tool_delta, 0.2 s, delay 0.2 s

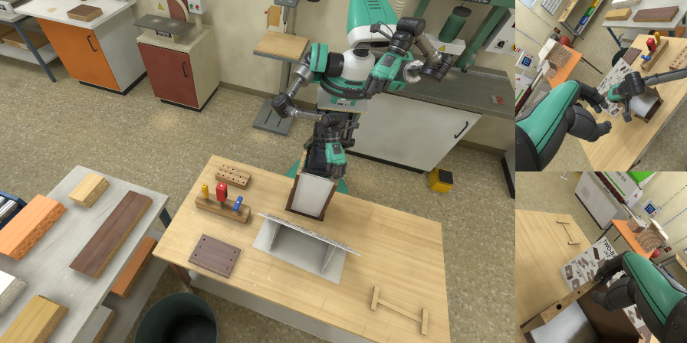R 351 862 651, 4 99 -15, 19 -15 -97, 17, tips 15 31 124, 24 64 126, 6 62 126, -10 40 66, -21 39 59. L 423 563 790, 6 100 0, 66 -4 75, 22, tips 15 -28 124, 24 -66 126, 7 -65 125, -10 -40 66, -21 -39 59. Base. Camera 1209, 2 80 60, 100 -3 0

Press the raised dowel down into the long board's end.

R499498520506499500502t500500500i501504502m500500500r500500499l499500500 L497496502500500500500t500500500i500499500l499500500 B500500500
